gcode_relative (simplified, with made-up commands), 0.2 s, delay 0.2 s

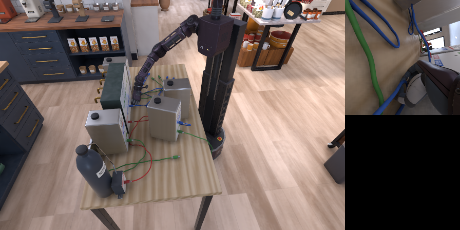R 603 -223 860, 44 -20 -88, 42 91 1, 0, tips 14 26 90, 17 40 90, 6 36 62, -8 34 55, -18 33 50. Base. Camera 1084 770 1830, -46 -53 -71, -75 66 0

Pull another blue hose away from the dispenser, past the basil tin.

G91 G1 X1.0 Y0.0 Z8.2 A0.0 B0.0 C0.0 S0.5
M100 (thumb) 0.0 2.4 0.3
M100 (index) 0.3 -1.2 -0.7
M100 (middle) 0.0 0.1 -2.5
M100 (little) 0.5 0.0 -1.9
